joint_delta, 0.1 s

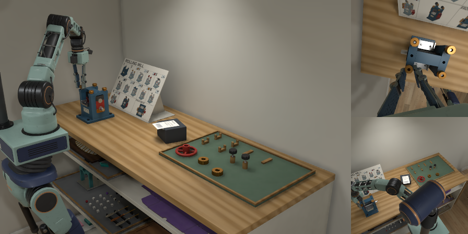R joints -41 46 13 65 -9 70 26, 445 463 191, 0 1 -100, 46 -89 -1, 25. Torso joints 420. Base. Camera -519 -1542 830, 59 72 -36, 77 -63 -1

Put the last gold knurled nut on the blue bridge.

R466498441498544496747490 B500500500
